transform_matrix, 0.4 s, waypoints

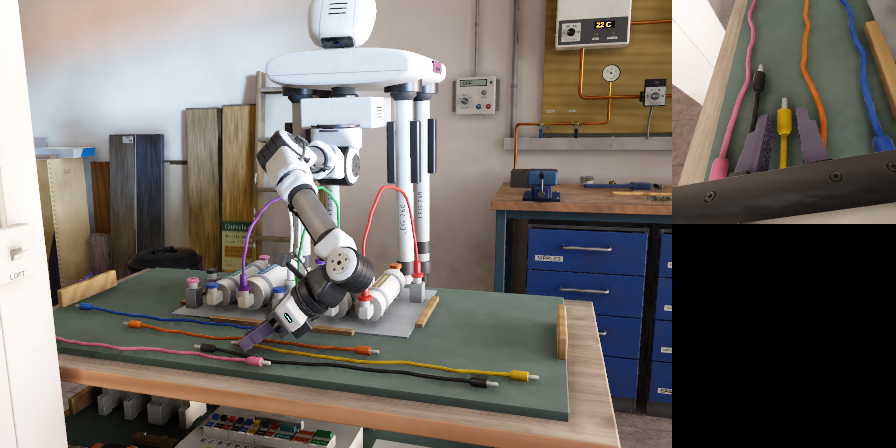R 861 43 32, 13 -80 -58, -99 -15 0, 26. Base. Camera 1785 527 429, -93 -32 -18, -32 95 -2
matrix: 0.085 -0.988 0.126 0.861 -0.577 -0.152 -0.802 0.043 0.812 -0.005 -0.583 0.032; gripper: 0.026
base: 0.000 0.000 0.000

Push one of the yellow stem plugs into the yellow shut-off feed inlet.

matrix: 0.084 -0.988 0.126 0.862 -0.579 -0.151 -0.802 0.041 0.811 -0.005 -0.585 0.031; gripper: 0.000
